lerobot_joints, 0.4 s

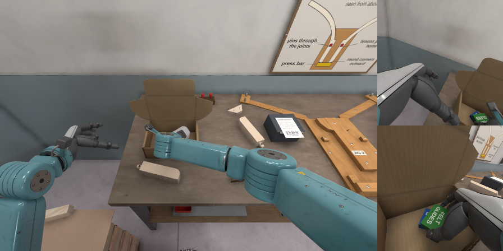R joints 60 -8 -86 57 8 -78 137, 572 59 817, 37 31 -87, 65 -76 0, 43, tips 15 9 124, 15 88 126, 6 45 63. L joints -5 14 11 137 22 -64 65, 461 260 981, 55 -61 -57, -74 -67 0, 72, tips 15 12 123, 16 -106 124, 6 -44 75. Torso joints 329. Base. Head 0 48. Camera 139 0 1383, 67 0 -74, 0 -100 0
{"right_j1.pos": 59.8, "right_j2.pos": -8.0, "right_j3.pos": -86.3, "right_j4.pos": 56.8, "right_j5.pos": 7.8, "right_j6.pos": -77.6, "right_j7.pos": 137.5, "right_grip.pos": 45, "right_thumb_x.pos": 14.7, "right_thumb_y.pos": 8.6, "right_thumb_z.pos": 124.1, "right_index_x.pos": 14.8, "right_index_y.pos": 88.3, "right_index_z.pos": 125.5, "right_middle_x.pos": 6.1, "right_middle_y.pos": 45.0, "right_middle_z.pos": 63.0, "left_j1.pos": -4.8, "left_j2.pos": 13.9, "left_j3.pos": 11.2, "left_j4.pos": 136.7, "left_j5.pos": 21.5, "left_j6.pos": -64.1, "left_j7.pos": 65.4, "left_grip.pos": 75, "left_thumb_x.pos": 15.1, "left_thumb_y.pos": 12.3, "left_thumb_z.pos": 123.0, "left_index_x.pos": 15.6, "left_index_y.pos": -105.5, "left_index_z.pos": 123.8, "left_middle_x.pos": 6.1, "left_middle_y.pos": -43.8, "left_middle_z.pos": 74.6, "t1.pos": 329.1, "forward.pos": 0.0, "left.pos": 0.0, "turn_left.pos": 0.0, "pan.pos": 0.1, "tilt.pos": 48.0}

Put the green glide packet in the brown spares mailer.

{"right_j1.pos": 59.9, "right_j2.pos": -8.0, "right_j3.pos": -86.3, "right_j4.pos": 56.8, "right_j5.pos": 7.8, "right_j6.pos": -77.6, "right_j7.pos": 137.5, "right_grip.pos": 47, "right_thumb_x.pos": 14.7, "right_thumb_y.pos": 7.4, "right_thumb_z.pos": 124.1, "right_index_x.pos": 14.8, "right_index_y.pos": 89.3, "right_index_z.pos": 125.6, "right_middle_x.pos": 6.1, "right_middle_y.pos": 44.0, "right_middle_z.pos": 63.0, "left_j1.pos": -4.8, "left_j2.pos": 13.9, "left_j3.pos": 11.2, "left_j4.pos": 136.7, "left_j5.pos": 21.5, "left_j6.pos": -64.1, "left_j7.pos": 65.4, "left_grip.pos": 75, "left_thumb_x.pos": 15.1, "left_thumb_y.pos": 11.9, "left_thumb_z.pos": 123.1, "left_index_x.pos": 15.8, "left_index_y.pos": -105.6, "left_index_z.pos": 124.2, "left_middle_x.pos": 5.7, "left_middle_y.pos": -43.4, "left_middle_z.pos": 74.8, "t1.pos": 329.1, "forward.pos": 0.1, "left.pos": 0.0, "turn_left.pos": 0.0, "pan.pos": 0.2, "tilt.pos": 48.0}
